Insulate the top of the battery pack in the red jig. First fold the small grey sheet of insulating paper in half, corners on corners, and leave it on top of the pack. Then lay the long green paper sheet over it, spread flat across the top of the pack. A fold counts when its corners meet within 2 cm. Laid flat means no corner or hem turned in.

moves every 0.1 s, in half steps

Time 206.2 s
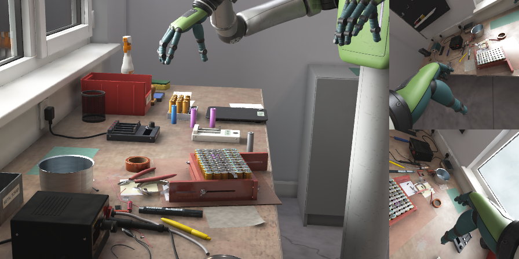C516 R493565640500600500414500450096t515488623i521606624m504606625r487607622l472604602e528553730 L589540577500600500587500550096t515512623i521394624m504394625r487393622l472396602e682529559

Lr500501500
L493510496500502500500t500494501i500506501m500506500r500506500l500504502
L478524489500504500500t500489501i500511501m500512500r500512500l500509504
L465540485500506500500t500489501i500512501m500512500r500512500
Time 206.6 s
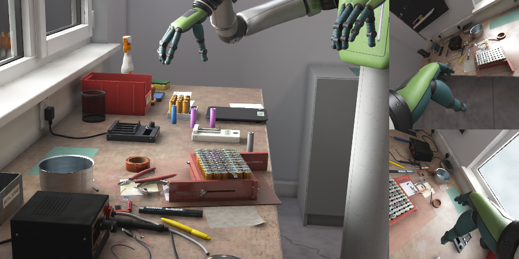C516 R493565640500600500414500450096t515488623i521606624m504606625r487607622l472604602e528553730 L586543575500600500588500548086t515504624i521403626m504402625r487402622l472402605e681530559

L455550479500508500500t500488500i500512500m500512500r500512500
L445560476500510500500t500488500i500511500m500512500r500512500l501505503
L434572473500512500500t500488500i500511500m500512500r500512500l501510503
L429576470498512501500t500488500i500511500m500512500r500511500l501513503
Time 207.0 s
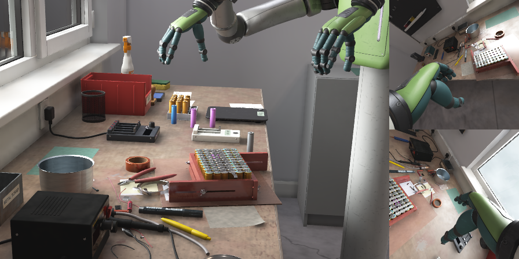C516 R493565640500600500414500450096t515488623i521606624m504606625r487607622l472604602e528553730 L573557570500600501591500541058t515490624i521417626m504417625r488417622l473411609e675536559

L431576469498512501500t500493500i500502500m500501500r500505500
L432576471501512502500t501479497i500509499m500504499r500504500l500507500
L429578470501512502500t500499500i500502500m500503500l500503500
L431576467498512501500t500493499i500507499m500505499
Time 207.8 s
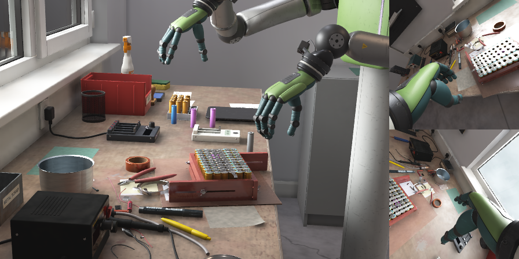C516 R493565640500600500414500450096t515488623i521606624m504606625r487607622l472604602e528553730 L543591556500600500597500523045t515483624i521423625m504423625r488422622l473420609e653552563

L429574468498512501500
L431578469501512502500
L436580472501510502500
L448582477498508501500
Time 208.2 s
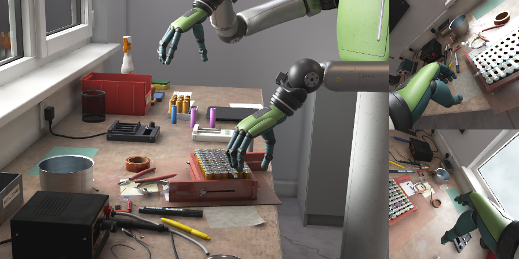C516 R493565640500600500414500450096t515488623i521606624m504606625r487607622l472604602e528553730 L528608550500600500599500515045t515483624i521423625m504423625r488422622l473420609e637557570

L459586480
L471580485
L480568489501500502500
L485552492
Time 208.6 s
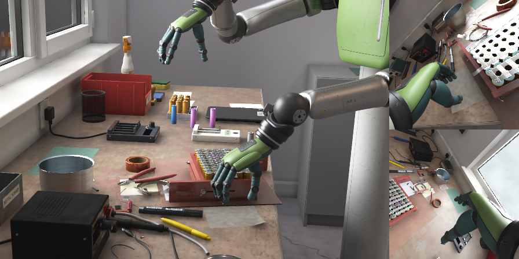C516 R493565640500600500414500450096t515488623i521606624m504606625r487607622l472604602e528553730 L523624546500600500599500513045t515483624i521423625m504423625r488422622l473420609e625561578

L490538494
L495522497
L498510499
hold
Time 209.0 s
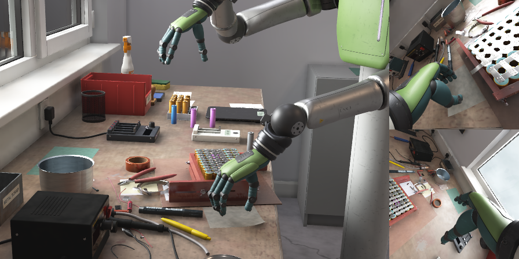C516 R493565640500600500414500450096t515488623i521606624m504606625r487607622l472604602e528553730 L521629546499600500599501514045t515483624i521423625m504423625r488422622l473420609e620562582

hold
hold
L501504496
L502510493
L502514493
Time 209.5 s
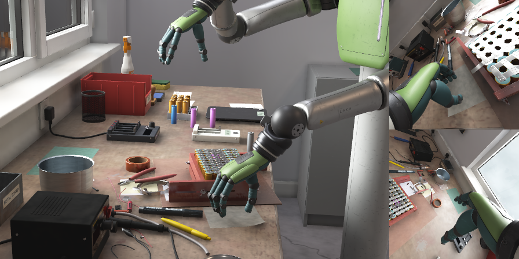C516 R493565640500600500414500450096t515488623i521606624m504606625r487607622l472604602e528553730 L521630545499600500599501514045t515483624i521423625m504423625r488422622l473420609e620562582

L501514496
L500512500
L501512502
L502516501499502498500
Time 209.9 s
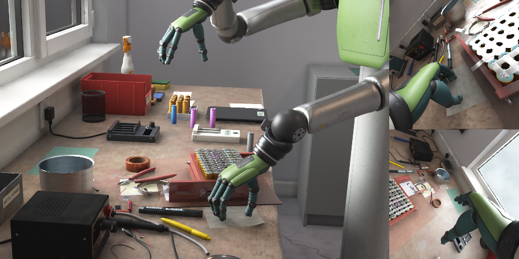C516 R493565640500600500414500450096t515488623i521606624m504606625r487607622l472604602e528553730 L521631545499600500599501514045t514484624i521424625m504423625r488422622l473420609e618562584

Li500498501m500499501
Lt501499500
Li500497501
Li500496501m500498501
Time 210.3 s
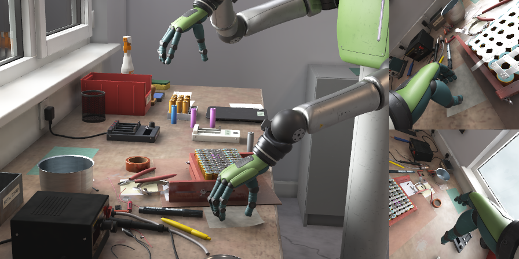C516 R493565640500600500414500450096t515488623i521606624m504606625r487607622l472604602e528553730 L521631544499600500599501513045t515485624i521425625m504424625r488422622l473420609e618562584

L506516500
Li501495501m500497501
Lt501498500
Li500494500
L505516503i500494500
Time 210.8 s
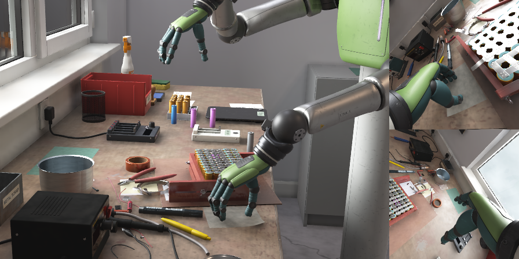C516 R493565640500600500414500450096t515488623i521606624m504606625r487607622l472604602e528553730 L521631544498600500599502513045t515484624i521425625m504424625r488422622l473420609e618562584

Lm499497500
Lt500498501i500496501m499498501l500499500
Lt500495500i500503500m500504500r500505500l500504500
L504514501i500504500
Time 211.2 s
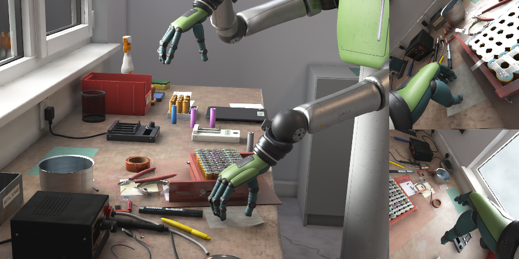C516 R493565640500600500414500450096t515488623i521606624m504606625r487607622l472604602e528553730 L521631544499600500599501513045t515484625i521424625m504424625r488424622l473421609e618562584

Lt500495500i500505500m500505500r500505500
L507514502t500495500i500505500m500505500r500505500l500504500
Lt500495500i500505500m500505500r500505500l500504500
Lt500494500i500505500m500505500r500505500l500504500
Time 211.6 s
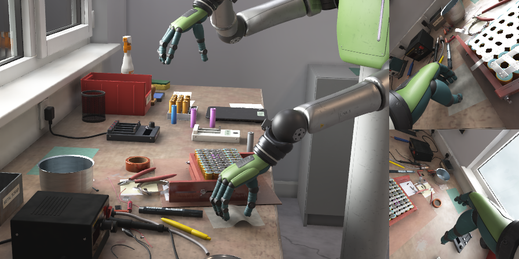C516 R493565640500600500414500450096t515488623i521606624m504606625r487607622l472604602e528553730 L522631545499600500599501513038t515481625i521427626m504429625r488431622l473426609e618562583

Lt500494500i500505500m500505500r500505500l500504500
L504514501t500493500i500506500m500505500r500505500l500504500
Lt500493500i500507500m500505500r500505500l500505500
L504514501502500499500t500492500i500507500m500505500r500505500l500505500
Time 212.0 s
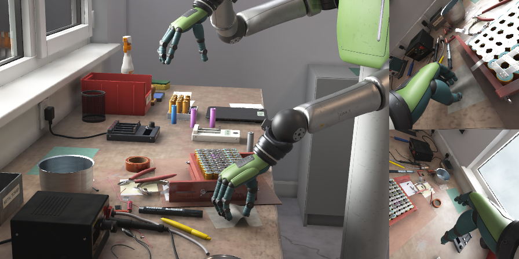C516 R493565640500600500414500450096t515488623i521606624m504606625r487607622l472604602e528553730 L521631544499600500599501513030t515478625i521431626m504435625r488437622l473432609e618562583

Lt500491499i500507499m500505500r500505500l500505500
Lt500491499i500508499m500505500r500505500l500505500
L502514501499500498500t500491499i500507500m500505500r500504500l500506500
L502512501t500491499m500505500l500506500
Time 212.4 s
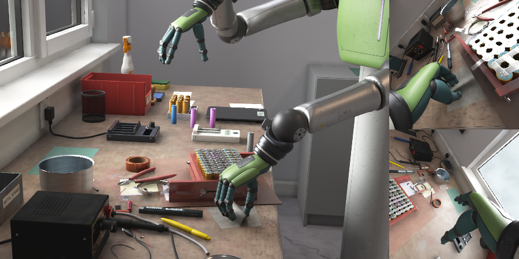C516 R493565640500600500414500450096t515488623i521606624m504606625r487607622l472604602e528553730 L522631544500600501599500513018t515474625i521440626m504441626r488442622l472438609e618562583

Lt500490499i500505500
L505512503t500493500
L507512502501500498500t500494500
Lt501491497i500506498m500503499r500504500l500504500
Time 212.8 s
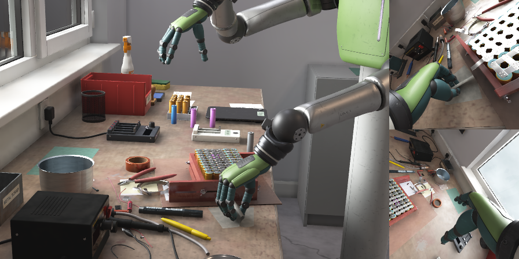C516 R493565640500600500414500450096t515488623i521606624m504606625r487607622l472604602e528553730 L522631545500600501599500513007t515465625i521443626m504444625r488443622l472442609e618562583

L502514501t503477491i499514495m500508497r500508500l500507500
Lt503473488i499516494m500509496r500508500l500507500
Lt502483493i499510496m500505498
Lt502486495i500508497
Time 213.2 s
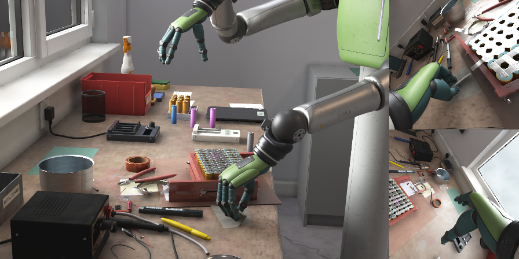C516 R493565640500600500414500450096t515488623i521606624m504606625r487607622l472604602e528553730 L522631545499600501599500513000t515461623i521447625m504448624r487451622l472449610e618562584

Lt501490496i500506498m501502499
L504514501t501494498i500504499m501502500l500501500
L504514501t501496499i500503499m500501500
Lt500498500i500502500
Lt500499500i500501500r500501500
Lm500500501
Lt500499500
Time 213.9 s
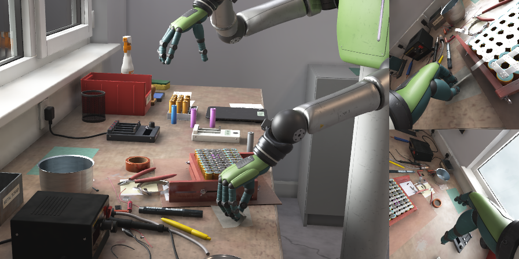C516 R493565640500600500414500450096t515488623i521606624m504606625r487607622l472604602e528553730 L522631545499600501599501513000t515462624i521448625m504448625r487451622l472450610e618562584

L509500502t501495499i500502499m500501500
L513480503t501494498i500503499
L513456503t501493498i500504499m500502499r500501500l500501500
L516438504
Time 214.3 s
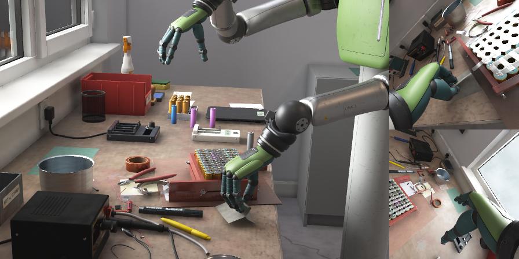C516 R493565640500600500414500450096t515488623i521606624m504606625r487607622l472604602e528553730 L524625545500600501599500513000t515461624i521448625m504448625r487452622l472450610e623562580

L522430511
L533422522499500498500
L547436541500500494500
L557458561501500489500t501493498
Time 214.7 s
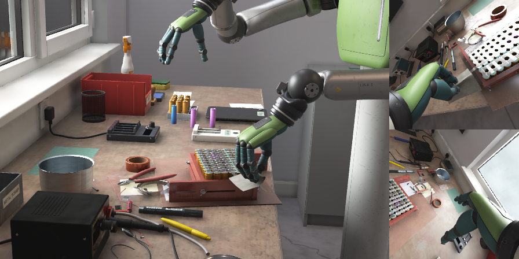C516 R493565640500600500414500450096t515488623i521606624m504606625r487607622l472604602e528553730 L531611550502600500599498513000t515461624i521448625m504449625r487452622l472451610e636560572

L562476572503500487500e558490476
L563480578502500485500
L555492584502500485500
L540504591503500487500
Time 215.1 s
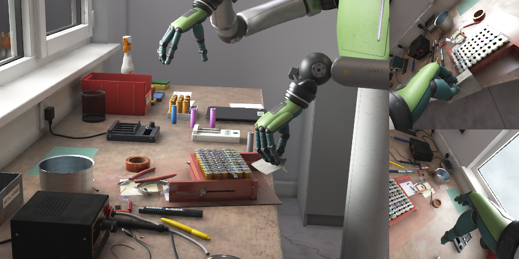C516 R493565640500600500414500450096t515488623i521606624m504606625r487607622l472604602e528553730 L546608570513599501598487513000t515461624i521448625m504449625r487452622l472451610e648559567

L524516593503500489500
L511526592503500489500
L502534581502500491500i499505498
L497538563502500493500
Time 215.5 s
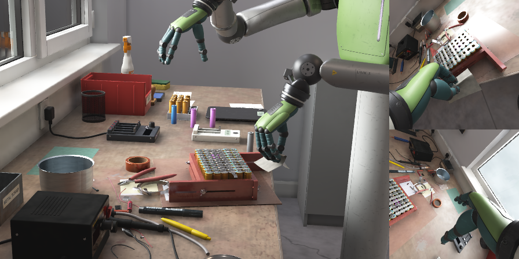C516 R493565640500600500414500450096t515488623i521606624m504606625r487607622l472604602e528553730 L548614588520598502597480513000t515461624i521448625m504449625r487452622l472451610e646563570

L497538542
L494534524
L495524512
hold
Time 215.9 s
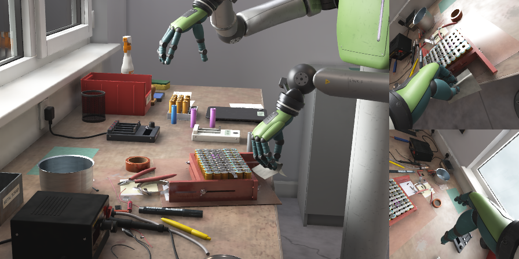C516 R493565640500600500414500450096t515488623i521606624m504606625r487607622l472604602e528553730 L548620593521598503597479513000t515461624i520448625m504449625r487452622l472451610e644567573

hold
hold
L491498496499500502500
L482494495497500505500
L476490496500500506500
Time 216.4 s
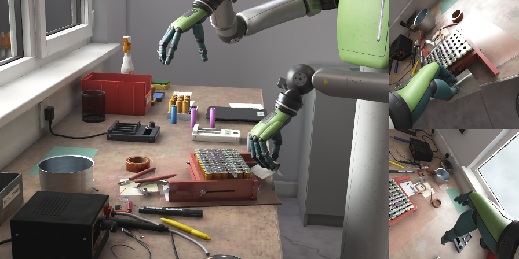C516 R493565640500600500414500450096t515488623i521606624m504606625r487607622l472604602e528553730 L546619593519598502597480513000t515461624i520448625m504449625r487452622l472451610e643567573

L474486497
L474480495
L470476496
L465480495498500501500
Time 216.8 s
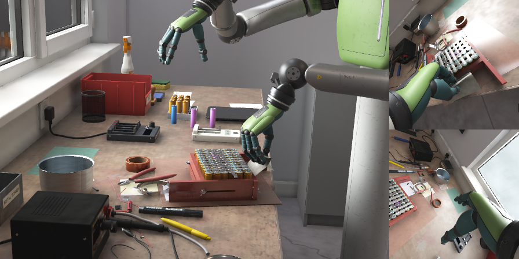C516 R493565640500600500414500450096t515488623i521606624m504606625r487607622l472604602e528553730 L540616592518598503597482513000t515461624i520448625m504449625r487452622l472451610e638566574

L463484496e466486505
L461488494
L457492495501500502500
L451498495500502508500
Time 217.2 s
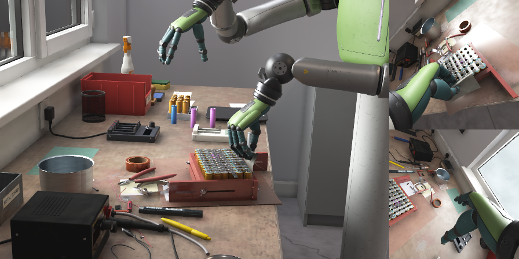C516 R493565640500600500414500450096t515488623i521606624m504606625r487607622l472604602e528553730 L531613591517598502598482513000t515461624i520448625m504449625r487452622l472451610e630564577

L446500492498500515500
L439500490497500518500
L433500492497500519500
L427500491497500526500
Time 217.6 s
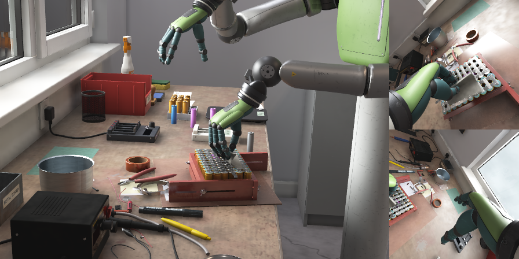C516 R493565640500600500414500450096t515488623i521606624m504606625r487607622l472604602e528553730 L517612589505600501599495513000t515461624i520448625m504449625r487452622l472451610e623564581

L428500489498500532500
L433500490499500534500
L435502491500500535500
L442504493500502537500
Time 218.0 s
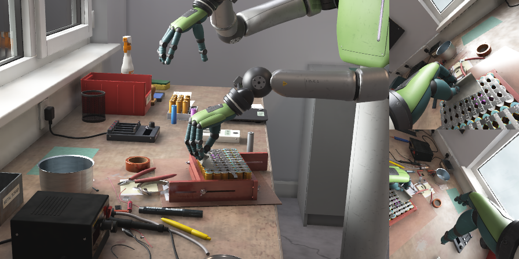C516 R493565640500600500414500450096t515488623i521606624m504606625r487607622l472604602e528553730 L500612587481598500597519513000t515461624i520448625m504449625r487452622l472451610e618567587

L452508493501502535500
L463510494503502532500
L472514495502502531500
L482518497502502529500
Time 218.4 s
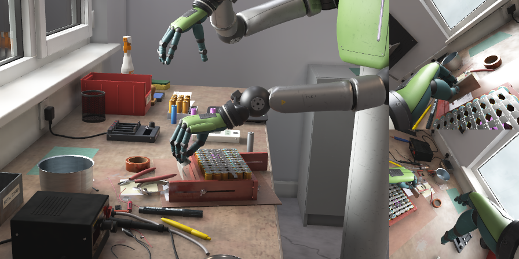C516 R493565640500600500414500450096t515488623i521606624m504606625r487607622l472604602e528553730 L491614585458591502590542512000t515461624i520448625m504449625r487453622l472451610e617570591

L492524500503504524500
L497524503503504520500e500492492
L499520498500502516500e497484488
L501512496e498488492
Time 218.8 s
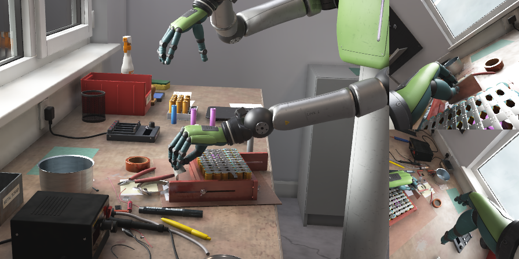C516 R493565640500600500414500450096t515488623i521606624m504606625r487607622l472604602e528553730 L489618585445584505584554511000t515461624i520448625m504449625r487453622l472451610e617569590

Le499496496
hold
hold
L510502506502500499500
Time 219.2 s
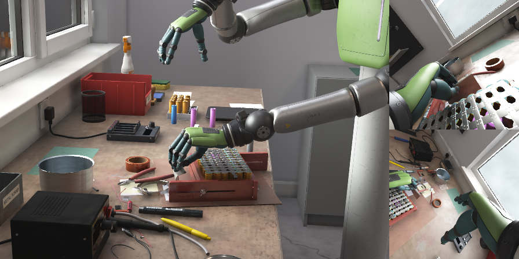C516 R493565640500600500414500450096t515488623i521606624m504606625r487607622l472604602e528553730 L489619585444583504582556510000t515461624i520448625m504449625r487453622l472451610e617569590

L521500507
L530496502
L532490503501498502500
L535486505
